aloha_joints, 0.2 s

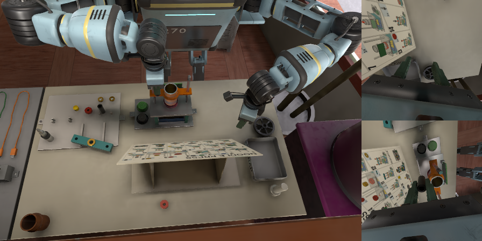R joints 138 36 -95 119 -69 89 -9, 391 -124 263, 0 0 -100, -100 -1 0, 20. L joints 127 42 -106 112 96 -79 -47, 459 183 142, 0 0 -100, -91 42 0, 54. Torso joints 428. Base. Camera 808 -98 866, -44 6 -90, 7 100 4
[2.216, 0.734, -1.856, 1.959, 1.673, -1.381, -0.812, 0.49, 2.413, 0.633, -1.662, 2.081, -1.197, 1.546, -0.150, 0.18, 0.428, 0.000, 0.000, 0.000]

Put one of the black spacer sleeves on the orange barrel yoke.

[2.218, 0.735, -1.855, 1.961, 1.674, -1.382, -0.812, 0.49, 2.453, 0.505, -1.617, 2.009, -1.131, 1.560, -0.086, 0.01, 0.428, 0.000, 0.000, 0.000]
